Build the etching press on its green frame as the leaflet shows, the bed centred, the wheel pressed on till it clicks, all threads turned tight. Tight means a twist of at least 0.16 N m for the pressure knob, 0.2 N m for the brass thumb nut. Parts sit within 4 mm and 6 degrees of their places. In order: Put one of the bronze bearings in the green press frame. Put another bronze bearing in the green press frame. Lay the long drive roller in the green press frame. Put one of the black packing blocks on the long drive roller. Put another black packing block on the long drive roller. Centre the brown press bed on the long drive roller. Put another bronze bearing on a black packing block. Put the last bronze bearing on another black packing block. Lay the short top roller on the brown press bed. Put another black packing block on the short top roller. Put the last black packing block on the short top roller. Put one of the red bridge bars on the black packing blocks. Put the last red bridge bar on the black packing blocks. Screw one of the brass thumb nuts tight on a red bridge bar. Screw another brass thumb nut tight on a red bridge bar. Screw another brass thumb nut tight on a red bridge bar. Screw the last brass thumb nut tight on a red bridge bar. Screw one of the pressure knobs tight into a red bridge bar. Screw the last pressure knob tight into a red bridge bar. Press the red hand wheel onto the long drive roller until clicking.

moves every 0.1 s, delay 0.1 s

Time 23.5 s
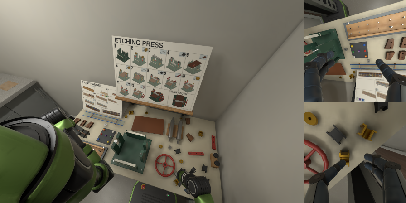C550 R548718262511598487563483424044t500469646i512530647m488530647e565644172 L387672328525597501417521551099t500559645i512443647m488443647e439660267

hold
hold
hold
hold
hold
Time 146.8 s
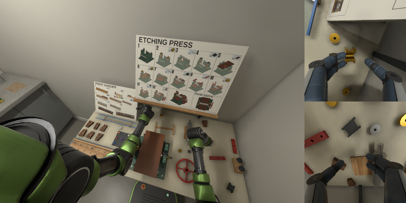C550 R590710321517597517405511530052t500465646i512534647m488534646e558661231 L486715395488593534499466594044t500531645i512470646m488470646e461657280

hold
hold
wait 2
R498500500 L499499499
hold
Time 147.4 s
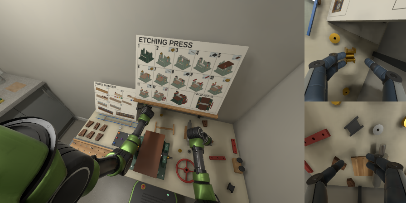C550 R590711322518597517405512528052t500465646i512534647m488534646e558661231 L486715396488593534499466594044t500531645i512470646m488470646e461657280

hold
hold
hold
L509500497500498502500
L519501494500496504500
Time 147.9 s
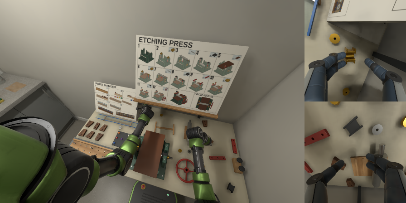C550 R590711322518597517405512528052t500465646i512534647m488534646e558661231 L485715396488593534499466594044t500531645i512470646m488470646e461657280

L529502493500494507500
L534503493500493509500
L536504494499493509500
L537505496499493509500
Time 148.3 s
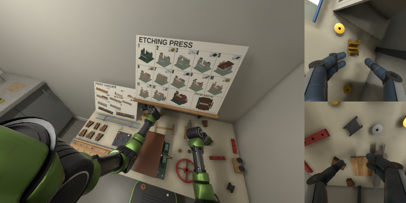C550 R590711322518597517405512528052t500465646i512534647m488534646e558661231 L494716394478592533496466594044t500531645i512470646m488470646e465655283

L536506498496493507500
L533509501493494505500
L526512505489496501500
L517516508485498498500
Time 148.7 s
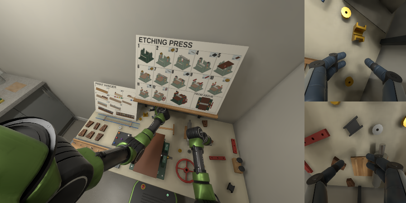C550 R590711322518597517405512528052t500465646i512534647m488534646e557661231 L505718393469591526491470595044t500531645i512470646m488470646e476650292

L505519506483499496500
L493520503483500496500
L481516500484501496500
L471510500486502497500
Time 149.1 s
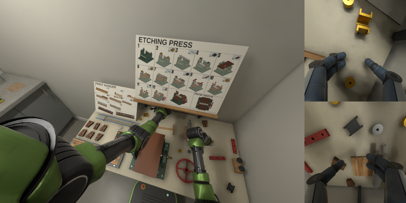C551 R590711322517597517405512528052t500465646i512534647m488534646e557661231 L507725395471595509489488599044t500531645i512470646m488470646e482640304

L464506500487503497500
L461504500489503498500
L460502500490504498500m500497502
L462500500491504498500
